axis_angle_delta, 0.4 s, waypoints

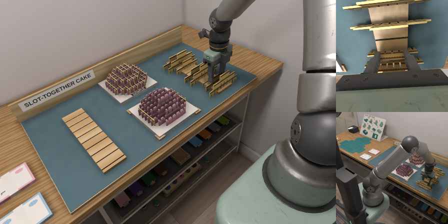R 480 -212 58, 0 0 -100, 1 -100 0, 53. Base. Camera -6 394 600, 59 -43 -69, -64 -76 -8

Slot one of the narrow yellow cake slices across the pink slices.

position: 0.0 0.0 3.2; rotation: -0.01 -0.03 -1.00 1.0; gripper: 4.7
